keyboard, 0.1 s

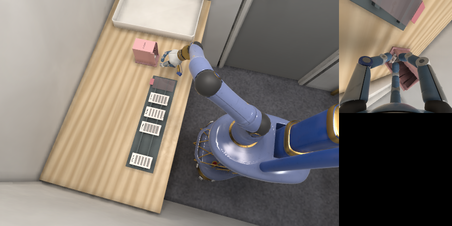R -50 1034 640, -65 74 16, -72 -67 18, 17, tips 0 -18 146, 13 9 146, -13 8 146. Base. Camera 1106, -1 95 31, 100 1 0

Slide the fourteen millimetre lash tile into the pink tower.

> a1 r1 s23 z11
